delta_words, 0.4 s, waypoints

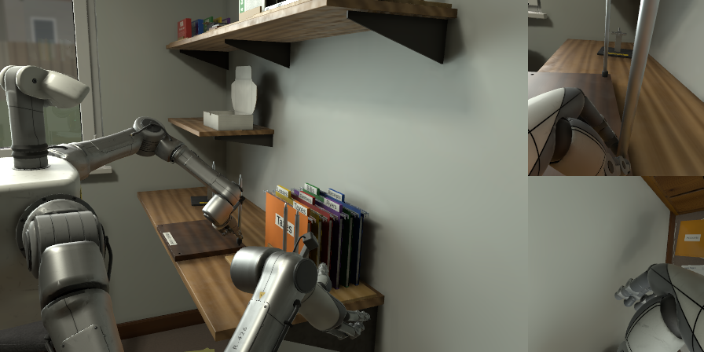R 162 406 789, 45 17 87, 55 71 -43, 104, tips 9 -10 133, 25 112 135, 7 113 135, -11 113 131. L -83 557 1509, 52 77 36, 54 3 -84, 0, tips 17 -40 134, 17 -62 135, 7 -48 68, -11 -47 60. Base. Camera 619, 0 22 98, 100 -2 0

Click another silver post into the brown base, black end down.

R right 0i500500500r500500500 L down 7t502467484i506532482m500501500r500501500 B500500500
